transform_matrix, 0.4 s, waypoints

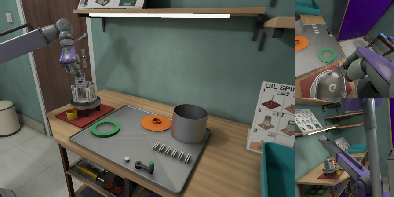R 608 -447 245, 26 -8 -96, -75 -65 -14, 0, tips 14 38 122, 21 51 120, 4 53 121, -9 31 78, -18 32 70. Base. Camera 111 -1205 484, 76 52 -39, 58 -82 3
matrix: 0.610 -0.750 0.258 0.608 -0.759 -0.646 -0.085 -0.447 0.230 -0.144 -0.963 0.245; gripper: 0.000; thumb: 0.014 0.038 0.122; index: 0.021 0.051 0.120; middle: 0.004 0.053 0.121; ring: -0.009 0.031 0.078; little: -0.018 0.032 0.070
base: 0.000 0.000 0.000

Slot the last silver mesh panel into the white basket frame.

matrix: 0.610 -0.750 0.258 0.608 -0.759 -0.646 -0.084 -0.447 0.230 -0.144 -0.963 0.239; thumb: 0.016 0.048 0.119; index: 0.020 0.046 0.118; middle: 0.005 0.051 0.120; ring: -0.009 0.031 0.079; little: -0.018 0.032 0.071
